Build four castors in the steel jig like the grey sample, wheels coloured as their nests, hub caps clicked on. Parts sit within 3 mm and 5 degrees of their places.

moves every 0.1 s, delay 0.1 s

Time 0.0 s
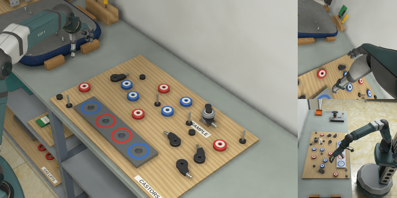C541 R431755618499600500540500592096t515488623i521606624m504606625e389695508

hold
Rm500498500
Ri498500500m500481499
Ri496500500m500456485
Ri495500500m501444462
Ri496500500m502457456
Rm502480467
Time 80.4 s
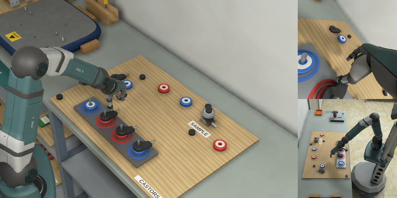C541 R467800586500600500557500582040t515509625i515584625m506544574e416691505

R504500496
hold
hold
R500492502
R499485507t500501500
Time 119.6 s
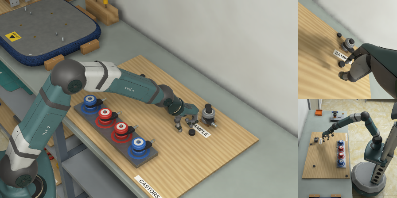C541 R532801556499600500588501547020t515522624i515570625m506543574e443702504

R509503504
hold
hold
hold
R499505500
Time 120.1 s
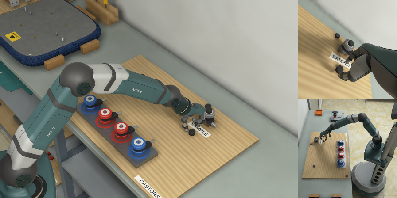C541 R537803558500600500588500547021t515522625i515572625m506543575e446705506

R499510500
R500513501
R500511500t500506499i500496500
R500508500
R500505500t500506500
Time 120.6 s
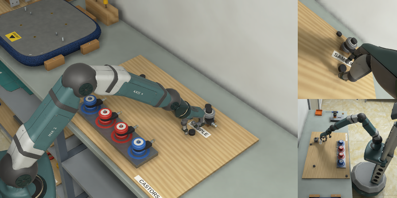C541 R537807558500600500588500547020t515522625i515571625m506543575e448707506

R500503500i500496500
R500501500t500503500i500496500
Rt500504500i500496500
Rt500501500i500499500
R499499499t500506499i501496499m500500498
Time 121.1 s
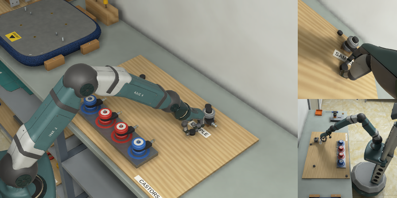C541 R537809558500600500588500547012t515528625i515567625m506543575e448707507

R495494497t500511497i501491497m500500497
R489488494t501513496i502488497m500500497
R476483488m500500497
R466481483t501512496i501488497m500500497
R459479479t501512497m500500497
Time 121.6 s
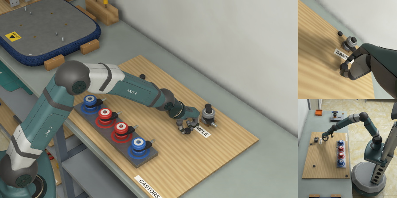C541 R528803554501600501588499547009t515531624i516566625m506544570e440700502

R457479478m500500497
R456479477
R455479477m500500497
R455479477499499501500
R456480478m500500497
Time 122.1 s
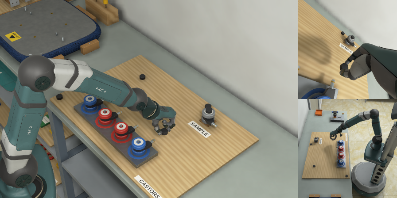C541 R507793543501600501588499547010t515530624i515566625m506544567e423690493

R457485478
R460491480m500501498
R470500485
R482506491
R492507496
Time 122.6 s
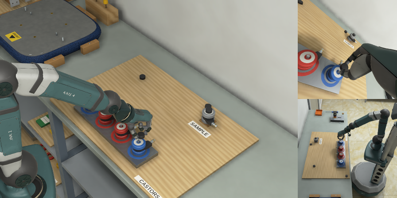C541 R488788533501600500588499548010t515530624i515566625m506545564e402685482

hold
hold
hold
R500502500
R500504500
R500505500
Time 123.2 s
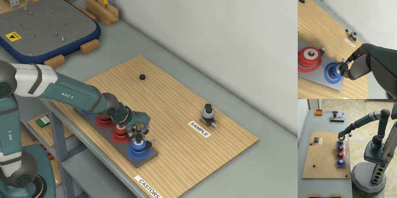C541 R487790533500600500588500548010t515530624i515566625m507545564e401685481

R500505500
R500504500
R500503500t501509498i502491498m500500499
R500503500t500503499i500497499
R500503500t500499500i500501500m500500501
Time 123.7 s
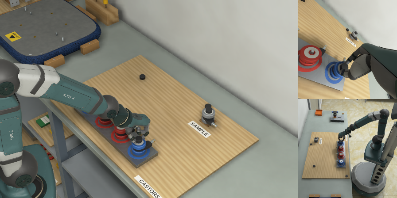C541 R487792533500600500588500548010t515530624i515566625m507545564e403685482

Rt500497500i500503500m500500501
Rt500495500i500505500
Rt500493500i500506500m500499504
Ri500503500m500500506
R500499500t500497500m500500506
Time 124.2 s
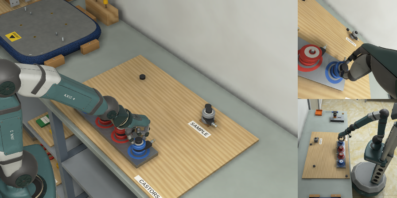C541 R487793533500600500588500548018t515525624i515571625m507544565e403685482

R500496500i500499500m500500506
R499492499m500499505
R498490499m500500502
R496491498m500500502
R492494496
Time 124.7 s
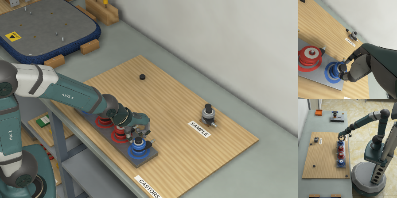C541 R487790532500600500588500548021t515522624i515572625m507543573e401685481

R488497493
R490500494
R494503496
R497507499
R498509499
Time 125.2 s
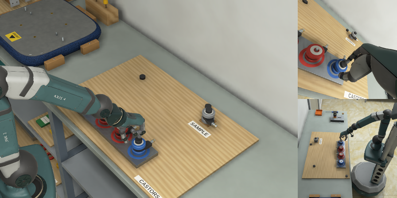C541 R483789530500600500588500548021t515522624i515572625m507543574e396685478

R498511499
R497515498
R497517498
R497518498i500500501
R497518498
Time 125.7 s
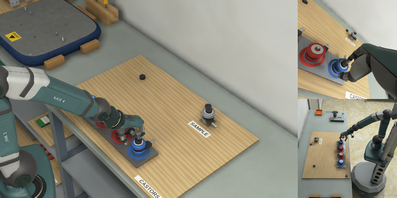C541 R482791530503600502588497548021t515522624i515571624m507544574e397685479

R497517497
R498511498i501501502
R499504499
R500497499i501501502
R501492499
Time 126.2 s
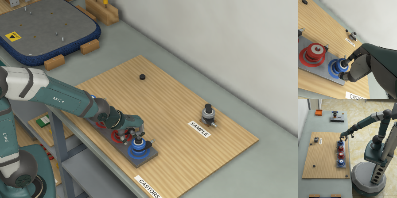C541 R482791530503600502588497548021t515522624i515571625m507544574e396685478

R501492500
hold
Ri499499499
hold
R501499500t500499500i499500499
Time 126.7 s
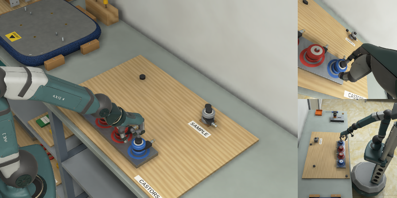C541 R482788530500600500588500548021t515522624i515571626m507544574e395685478

R506495504i500501500
R512492511500499500500
R523494521500498500500
R534497529500497500500
R540502535500497500500
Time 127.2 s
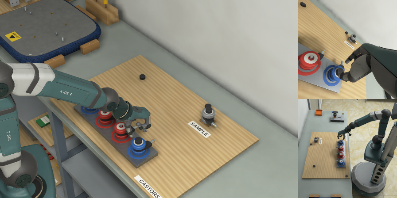C541 R489786536500600500587500550022t515521624i515572626m507544574e400685480

R541506536
R541508536501498499500
R542508537501498499500
R542508537500498499500
R542508537500498499500
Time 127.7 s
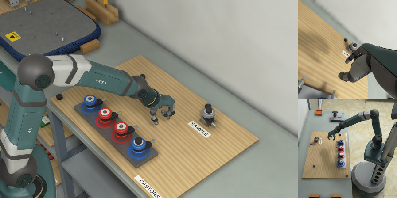C541 R511789555500600500585501553022t515521624i515572626m507544574e422690494

R542508537501498499500
R542508537
R542508537501499499500
R541508536
R541510536500499499500
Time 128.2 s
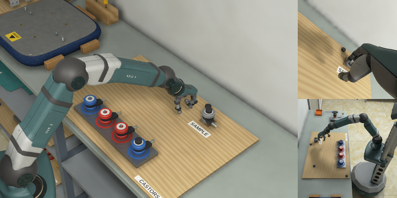C541 R532793574500600500583501556022t515521624i515572626m507544574e442703509

R541512536500499499500
R540516534501499499500
R536518531501499499500
R527516524
R518513517
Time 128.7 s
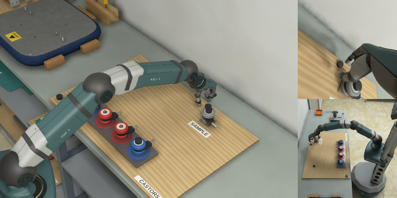C541 R552800591499600499582501557022t515521624i515572626m507544574e458727521

R509506508
hold
R501499500
hold
hold
R500505500
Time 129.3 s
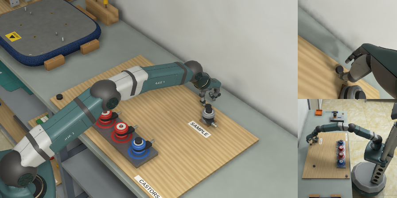C541 R555803594500600500582500557022t515521624i515572626m507544574e462736524

R500510500
R500513500
R500512500t501505500i500494500
R500509500
R500506500t500505500i500494500
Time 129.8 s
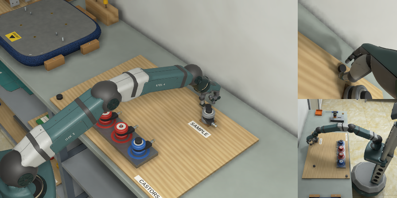C541 R555807594500600500582500557021t515522624i515571626m507544574e463738525

Rt500504500i500494500
Rt500504500i500494500
Rt500504500i500493500
Rt500503499i500495498
R499500499t500508498i501491497m500500497
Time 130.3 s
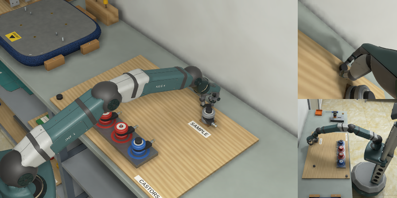C541 R555809595500600500582499557012t515527625i515565627m507544574e463738525

R494496496t501513496i502486495
R486490493t501514496i502487496m500500497
R473487487500499500500t501514496i502486496m500500497
R462487482m500500497
R455487477500499500500m500500497
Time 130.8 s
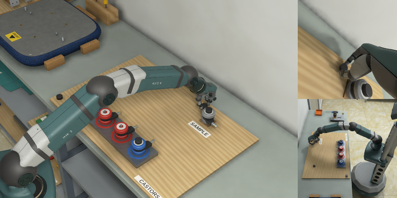C541 R550806592500600500582499558011t515528624i515563625m507544571e459728523

R453487476499498500500
R452488476499498501500m500500497
R451488477
R451488477500499501500
R451487476499498501500m500500497
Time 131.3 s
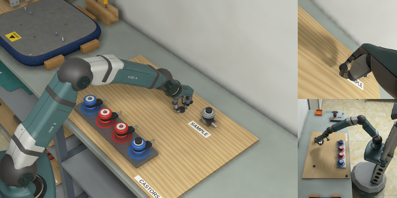C541 R526799579501600501580499560011t515528624i515563626m507544567e442705512

R452487476499498501500
R452488477499498501500
R452488477499498501500m500501498
R452487477500497501500
R452487477500497501500
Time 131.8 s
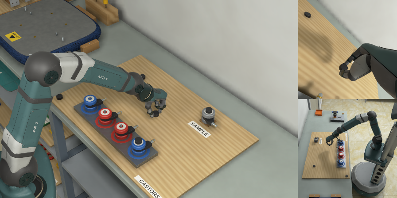C541 R501793566501600500578499563011t515528624i515563626m507544564e423691499

R452488477500497501500
R454490478499497501500
R458492481499497501500
R469500486
R481506492500498501500
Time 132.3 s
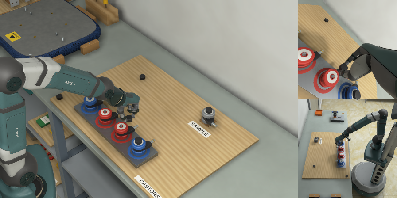C541 R477788554501600500575499567011t515528624i515563626m507545563e403686484

R491506497
hold
hold
hold
R500502500
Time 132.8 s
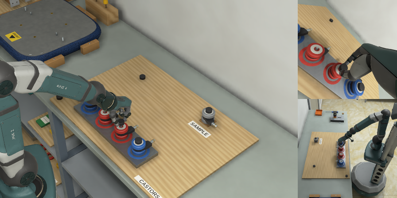C541 R471790552500600500574500568011t515528624i515563626m507545563e400685481

R500504500
R500506500500500500500
R501505500
R501504500
R500503500t500510498i502489497
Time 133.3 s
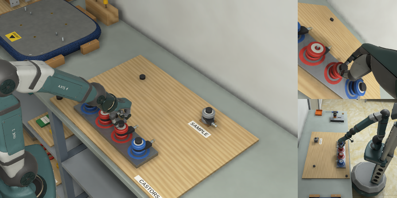C541 R472792552500600500574500568011t515528624i515563626m507545563e401685482

R500503500t500503499i501496499
R500502500t500499500i500501500
Rt500497500i499503500
Rt500496500i499505500
R500500500t500494500i500508500m500499505
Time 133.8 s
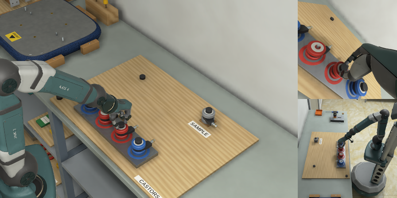C541 R472793552500600500574500568015t515526624i515566626m507545563e402685483

Rt500496500i500506500m500499506
Rt500499500i500503500m499500507
R500499500m499500506
R500495500m499500505
R499491499m500499504
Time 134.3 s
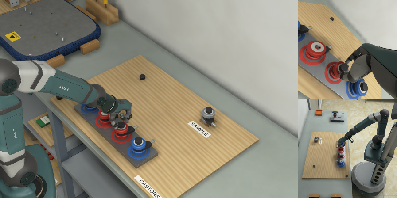C541 R472793552500600500574500568022t515522624i515572626m506544570e402685483

R498491498m500500502
R495493496m500500502
R491495493
R489497491m500500501
R491501492
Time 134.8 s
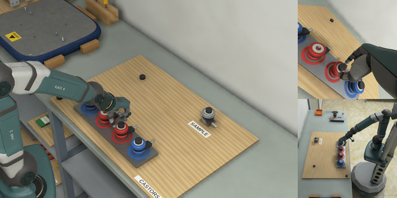C541 R470789550500600500574500568021t515522624i515572626m506543574e398685479

R495505495
R498507498
R498509498
R498513498
R498517498
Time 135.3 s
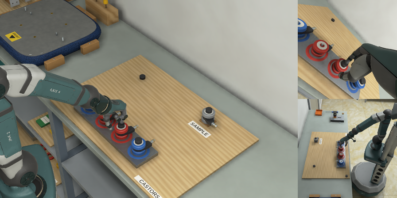C541 R467790548501600501574499568021t515522624i515572626m506543574e396685478

R498518497i501498500
R497519496
R497519497
R498517497
R499510498
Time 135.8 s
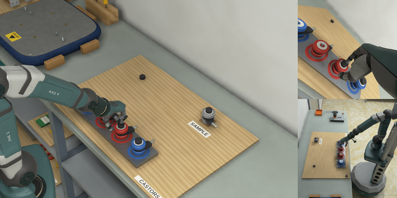C541 R467791548504600504574495568021t515522624i515572625m506543574e396685478

R500503498
R500496499
R500492499
R501493500
hold
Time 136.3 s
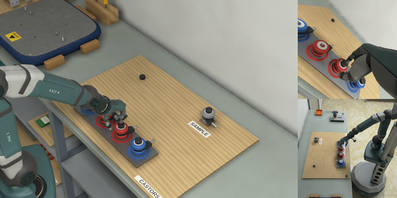C541 R467789548501600501574499568020t515522624i516571625m506543574e395686476

Ri499500500
hold
R500498502t500499500i499501500
R502494508500499500500i500501500
R504493518500497500500
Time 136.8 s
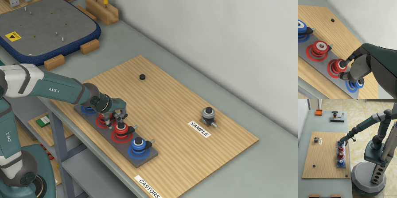C541 R467788548500600500574500568020t515522624i515571626m506543574e395685477

R508496532500495500500
R511502544500494500500
R512507550500493500500
R511510553500493500500
R511511554501494500500
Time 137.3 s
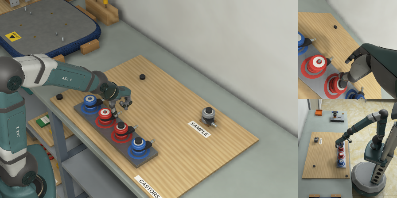C541 R471788565500600499567500574022t515521624i515572626m506543574e405686487

R512511554501495500500
R512510553501495499500
R512510554501495499500
R512511554501495500500
R512511554501496500500
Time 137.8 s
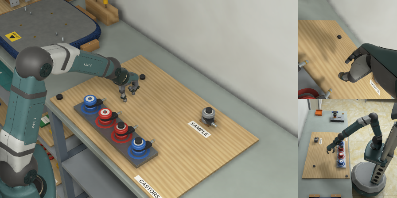C541 R478793593500600499560500580022t515521624i515572626m506543574e419693508

R512511553501496500500
R512511553501496500500
R512511553501497500500
R512510553501497500500
R512510551501497499500
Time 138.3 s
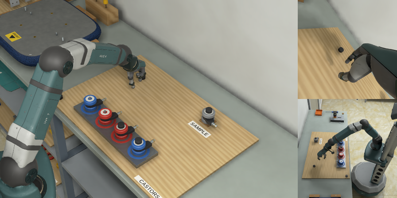C541 R484799620499600499554501584022t515521624i515572626m506543574e429707528

R511509546
R508507536501498499500
R506504523
R503502511
hold
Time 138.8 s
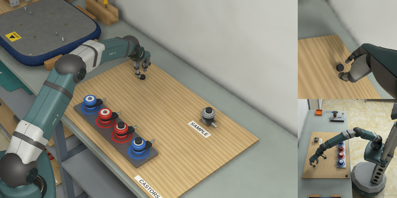C541 R489803641500600499550501586022t515521624i515572626m506543574e435725542

hold
hold
R500504500
R500510500
R500513500
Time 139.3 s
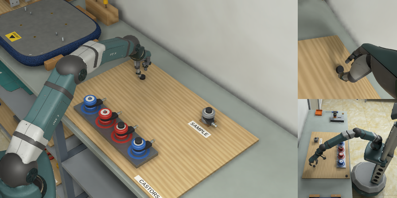C541 R489804642500600500550500586022t515521624i515572626m506543574e435725542

R500511500t500505500i500494500
R500508499
R500505500i500494500
R500502500t500504500i500494500
Rt500504500i500494500
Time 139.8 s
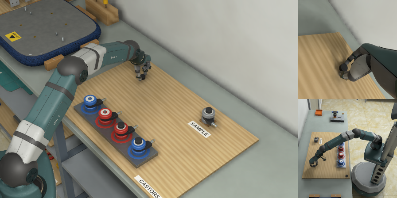C541 R489809642500600500550500586015t515526624i515567626m506543574e435727543

Ri500494500
Ri501495498m500500499
R499500499t501508498i502490497m500500497
R497496494t501513496i502487495
R494490487m500500497
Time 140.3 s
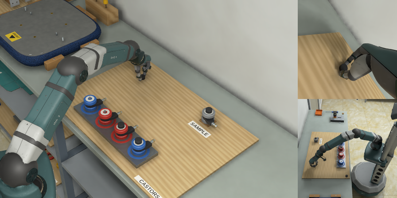C541 R489809642500600500550500586012t515526625i516563625m506544573e435727543

R488486475500501500500t501515496i501487496m500500497
R483485464m500500497
R479485457m500500497
R478485455
R478485454499501500500i502487496m500500497
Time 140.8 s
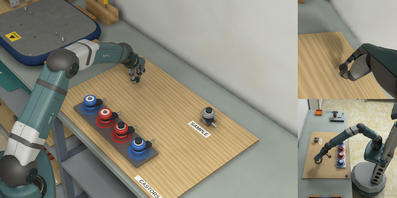C541 R482803628500600501551499586011t515528624i515563625m506544569e430711532

R478485453
R478486454499501501500
R477486454499501501500m500500497
R477485454500502501500
R477485453
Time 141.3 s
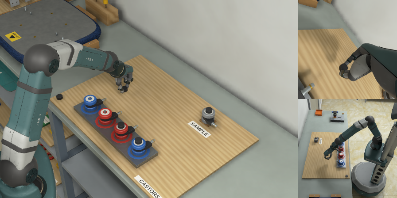C541 R470794601500600501553499585011t515528624i515563625m506544565e417693509

R478485454499501500500m500501498
R478486454499501500500
R479489456
R481493460499502501500
R487500471
